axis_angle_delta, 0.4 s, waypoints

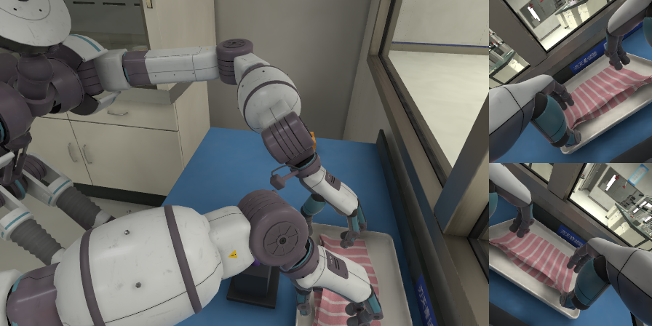R 949 -187 878, 0 0 -100, 98 21 0, 60, tips 21 17 153, 34 98 155, 9 98 154. L 919 1 871, -1 0 -100, -100 -8 1, 61, tips 21 -17 153, 33 -98 155, 9 -98 154. Base. Camera 913 -521 1411, -29 77 -57, 94 35 0

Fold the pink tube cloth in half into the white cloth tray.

right position: -3.9 -1.1 11.0; rotation: 0.23 -0.71 -0.67 2.7; gripper: 6.0; thumb: 0.0 0.1 0.0; index: 0.0 0.0 0.0; middle: 0.0 0.0 0.0
left position: -4.0 0.0 11.1; rotation: 0.18 -0.65 0.73 3.1; gripper: 6.1; thumb: 0.0 0.1 0.0; index: 0.0 0.0 0.0; middle: 0.0 0.0 0.0
base: 0.0 0.0 0.0
